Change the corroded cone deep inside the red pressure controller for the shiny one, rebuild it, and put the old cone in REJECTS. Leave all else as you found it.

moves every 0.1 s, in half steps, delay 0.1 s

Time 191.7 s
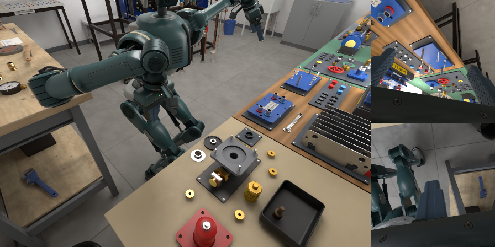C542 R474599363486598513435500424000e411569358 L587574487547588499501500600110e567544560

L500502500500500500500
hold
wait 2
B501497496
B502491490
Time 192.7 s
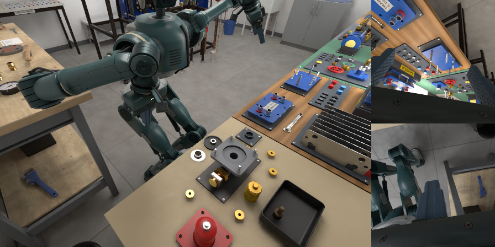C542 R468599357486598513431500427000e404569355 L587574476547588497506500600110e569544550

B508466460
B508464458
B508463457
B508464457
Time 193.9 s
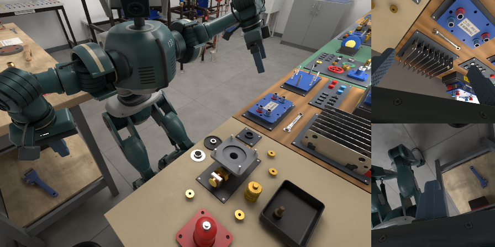C542 R419599328491598517413500451000e359569345 L568574407544588484535500594110e573544482

hold
hold
hold
R502518516514498503540 L499478502499500497500
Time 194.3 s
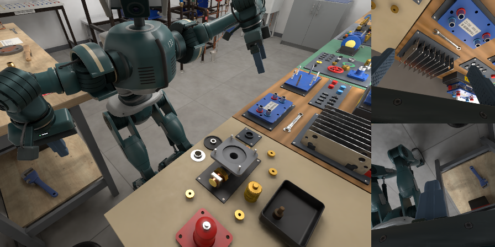C542 R420599328491598517413500451000e359569345 L568574407544588484535500594110e574544482

R504538534527496507540 L500456504498500495500e487474506
R504560555546496510540 L499436504497500490500e476456512
R501570574559498513540 L500428506497500490500e468446515
R497570589567504516539 L500424506496500490500e463444518
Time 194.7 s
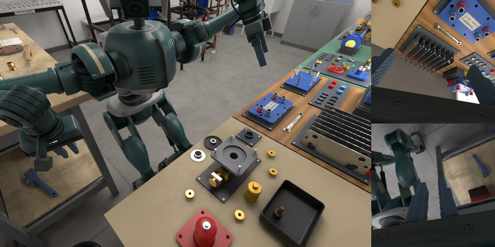C542 R420606334486593534414506449021e360569343 L568566407547587483535500594110e571539483

R495562595569508517500 L500424506496500490500e467454513
R494550603571514515500 L500424506496500490500e474466505
R493540605573522516500 L500424506497500490500e479472498
R497528606574530521500 L500424506496500488500e480474496
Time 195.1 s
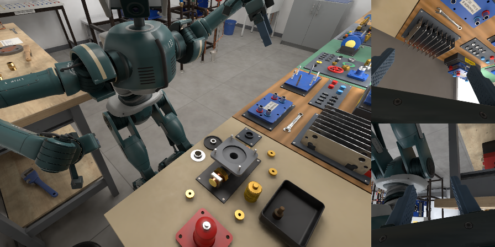C542 R419619354480563575410519460057e362570340 L568550409553582480535500594110e564530486

R504520605575538523500 L500426506496500488500e480474496
R515512592570548525500 L500438506497500490500
R524512576564556530500 L500450504498500495500
R534518555555562535500 L499472502
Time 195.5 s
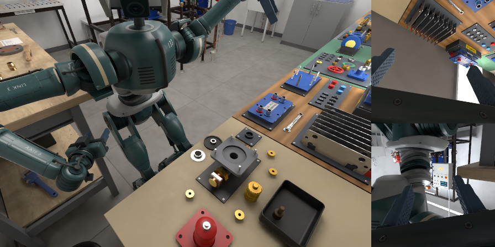C542 R420624375498513599401516496060e364572338 L568535410559578478535500594110e560525485

R543530532545566537500 L500490500499498497500
R548550508534572544500
R548568489526572547500
R539588468517570550500
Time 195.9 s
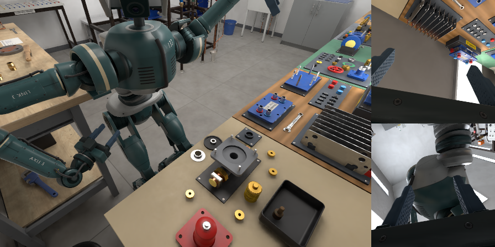C542 R430632382552485584415479548060e366575336 L568532410561576478534500594110e559523485

R529602454507566552500
R512608447501558552500
R498608445499550551500
R482610448497544551500
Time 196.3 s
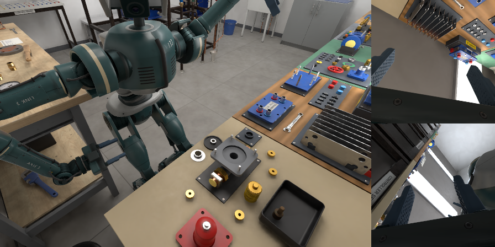C542 R435650374583503555452454574060e366578335 L568532410561576478534500594110e559523485

R471608450495538550500
R458606453495534550500
R450602459495530550500
R439598465496526552500
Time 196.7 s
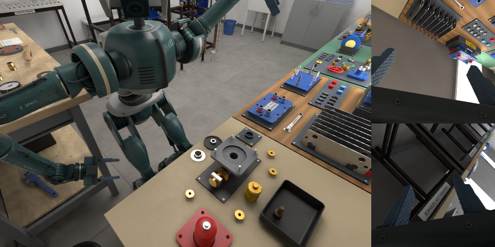C542 R430673363589535529494445584060e367581335 L568532410561576478534500594110e559523485

R430594470498524553500
R421590477500520554500
R420578485502514550500
R445548493500508532500
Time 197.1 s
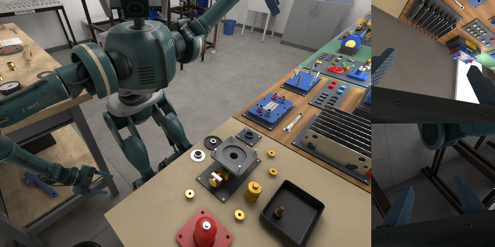C542 R416693357574566514528451582060e368584335 L568532410561576478534500594110e559523485

R479516498
hold
hold
R503500499500500500500
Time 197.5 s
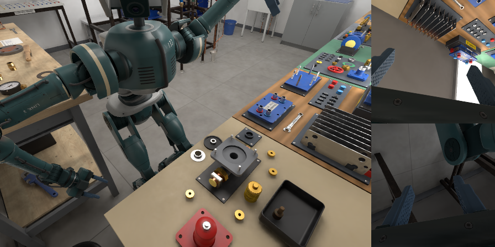C542 R409700356564576512538455581060e368584335 L568532410561576478534500594110e559523485

R500500500
R496504500501500503500
R485510505501498509500
R468520509503496519500
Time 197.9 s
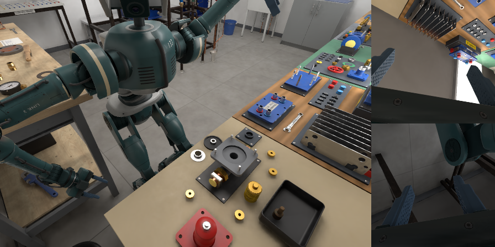C542 R409700356563577512539456581060e368584335 L568532410561576478534500594110e559523485

R451528515504496527500
R431536518505494536500
R414538522508492546500
R396534523509490553500
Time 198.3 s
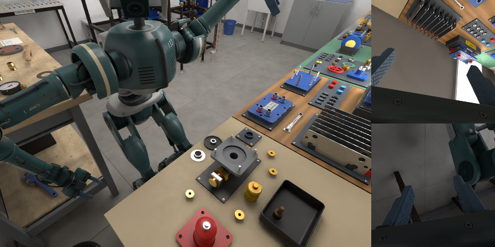C542 R397707359544588517545462581060e368585335 L568532410561576478534500594110e559523485

R385524525510490556500
R373514527511490560500e493500508 Le502500501
R369502526512488563500e489500511
R366486524511488565500
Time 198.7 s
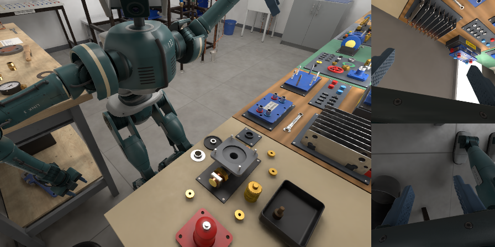C542 R373712364505597526552476582060e367585335 L568532410561576478534500594110e559523485

R364472522513490565500
R377462516512490561500
R398458513512492552500
R413454513512492546500
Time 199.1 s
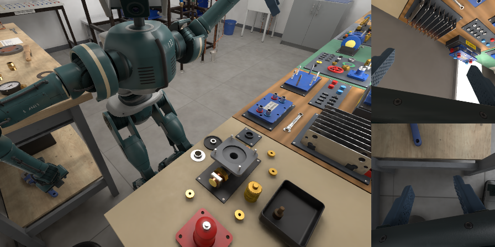C542 R347706369462587533553492584060e366585336 L568532410561576478534500594110e560524485

R432456509510494539500e493498506
R450464506508494529500
R464474505505496521500
R483488500
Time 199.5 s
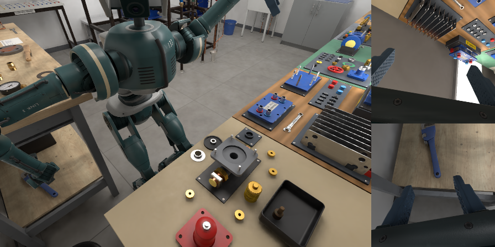C542 R334698371441572536551499586060e365584337 L568532410561576478534500594110e560524485

R496496500501500503500
R500500500
hold
hold
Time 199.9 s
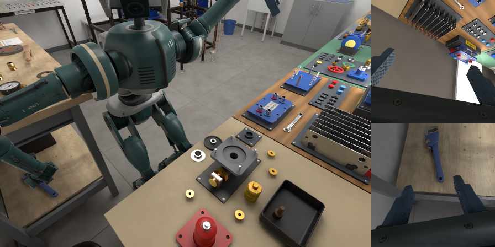C542 R333697371439571536551500586060e365584337 L568532410561576478534500594110e560524485

hold
hold
R501500503
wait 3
R500502500 L500502500
R500508500e500508500 L500510500e499508502
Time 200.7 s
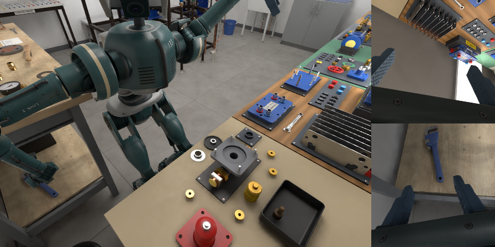C542 R333697371439571536551500586060e365585337 L568532410561576478534500594110e560524485

R500518500e500518500 L500520500e499518502
R500528500e500528500 L500528500e498530499
R500538500e500538500 L500536500e498538499
R500546500e499546502 L500544500e500544500
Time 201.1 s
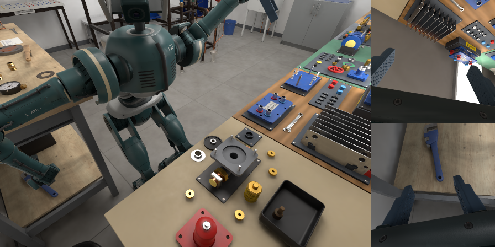C542 R333702371439571536551500586060e365588337 L568537410561576478534500594110e559527485

R501554498e499554504 L500554500e504548501
R498552499e499552504 L500552500e504548501
R501550498e499548502 L500550500e502546501
R500544500e500544500 L500544500e500544500
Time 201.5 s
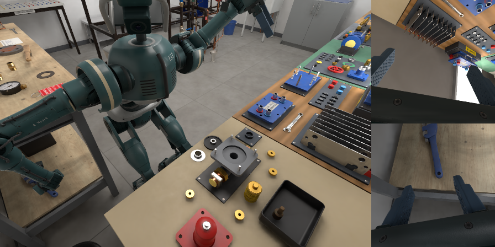C542 R333713371439571536551500586060e365599338 L568547410561576478534500594110e560537485

R500542500e501542498 L500544500e500544500
R500542500e500544500 L500544500e500544500
R500542500e500542500 L500540500e498542499
R499542502e500544500 L500542500e500542500
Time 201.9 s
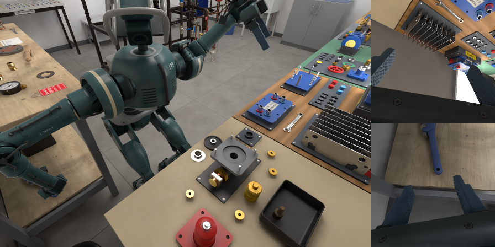C542 R333722371439571536551500586060e365608338 L568557410561576478534500594110e560546485

R500540500e501540498 L500540500e500540500
R501540498e500540500 L500540500e500540500
R500542500e500542500 L500542500e500542500
R500542500e500542500 L500542500e500542500
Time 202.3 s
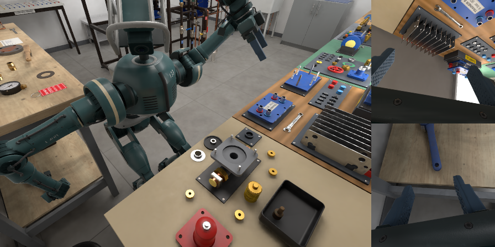C542 R333731371439571536551500586060e365617338 L568565410561576478534500594110e560555485

R500540500e501540498 L500540500e500540500
R500540500e500540500 L500540500e500540500
R500540500e500538500 L500538500e500540500
R500540500e500540500 L500540500e500540500
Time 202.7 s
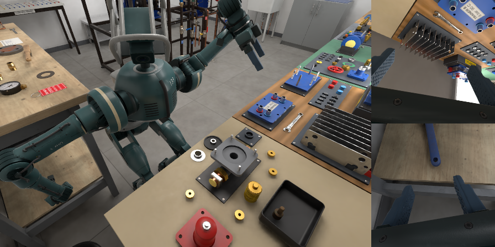C542 R333739371439571536551500586060e365625338 L568574410561576478534500594110e560563485

R500538500e500538500 L500540500e500540500
R500540500e500540500 L500542500e500542500
R500540500e500540500 L500540500e500542500
R500542500e500542500 L500542500e500542500
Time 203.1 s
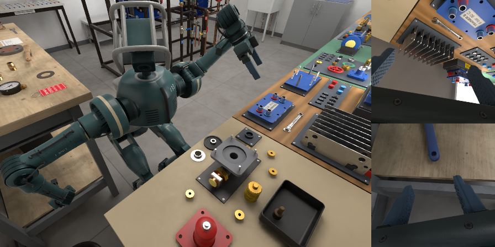C542 R333748371439571536551500586060e365634338 L568583410561576478534500594110e560572485

R500540500e500542500 L498540499e500540500
R500540500e500540500 L500538500e498540499
R500534500e501534496 L500534500e496540499
R500524500e502524494 L500524500e496532499
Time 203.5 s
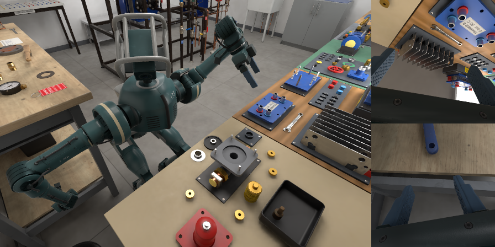C542 R333756371439571536551500586060e365642338 L568591410561576478534500594110e560580485

R501512498 L500512500e498516499
hold
hold
hold
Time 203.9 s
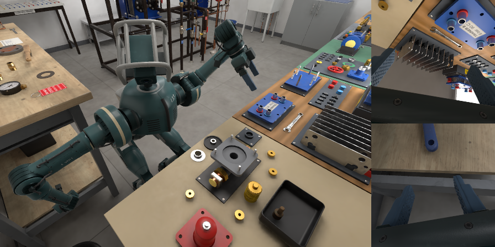C542 R333758371439571536551500586060e365645337 L568593410561576478534500594110e559585485

hold
L500502500
R491500505
R474498518
R455496527
R446494532
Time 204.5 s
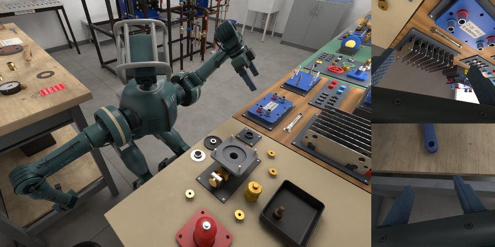C542 R330758372439571536551500586060e365646337 L568593410561576478534500594110e559585485

R444496534500500500503
R442500533
R444504534
R449508531
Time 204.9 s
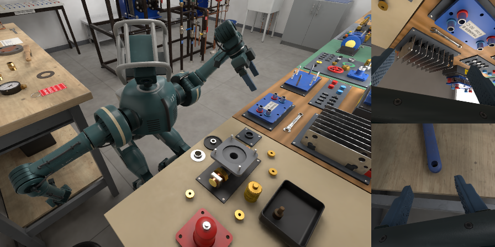C542 R319758379439571536551500586063e364647339 L568593410561576478534500594110e559585485

R457510526
R466510521
R472510517
R475510514
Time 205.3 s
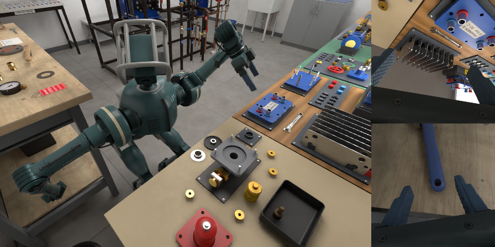C542 R309760385439571536551500586063e362652342 L568593410561576478534500594110e559585485

R475510514499500502500
R477512515
R480510512
hold
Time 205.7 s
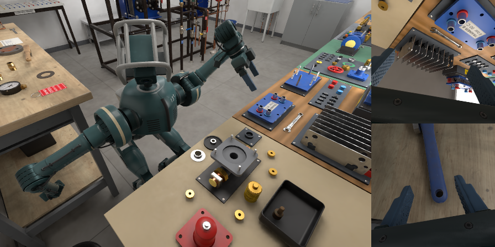C542 R304762388439570536551500586063e361655345 L568593410561576478534500594110e559585485

hold
R500500500
hold
R497506503
R490516509
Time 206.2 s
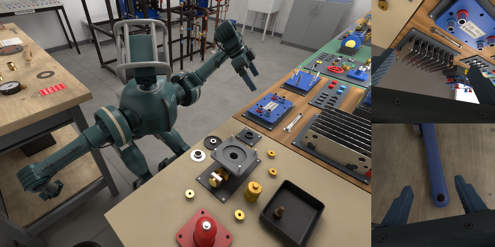C542 R303762389439570536551500586063e361656346 L568593410561576478534500594110e559585485

R486526514
R483528517500502500500
R483528517
R483528515
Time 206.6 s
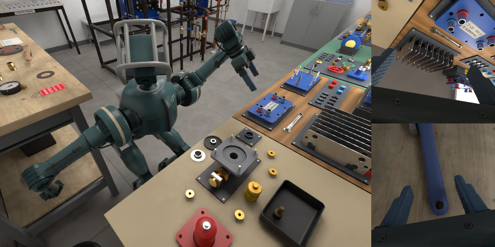C542 R300767391439570536551500586063e360661350 L568593410561576478534500594110e559585485

R485526511
R488522508
R491518507
R491514505
